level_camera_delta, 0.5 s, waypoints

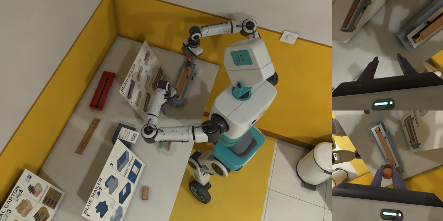R 215 1560 1253, 0 100 0, -60 0 80, 29. L 88 1711 990, 18 98 -3, 76 -12 64, 70. Base. Camera 1788, 3 87 50, 100 -4 0

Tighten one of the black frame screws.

R500494499500466500472 L500500500 B500500500
